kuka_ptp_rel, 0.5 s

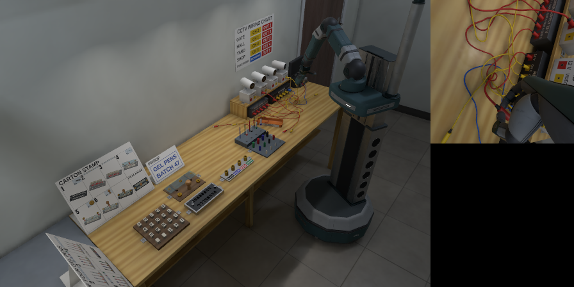R joints 94 55 97 6 -94, -19 -567 126, -62 -29 -73, 78 -23 -58, 0, tips 17 36 106, 19 56 107, 6 45 63. Torso joints 778. Base. Camera 1322 1300 1243, -25 -77 -59, -94 35 -6

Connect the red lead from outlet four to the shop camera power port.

PTP_REL {A1 -5.06, A2 6.35, A3 -16.93, A4 14.92, A5 -24.74}
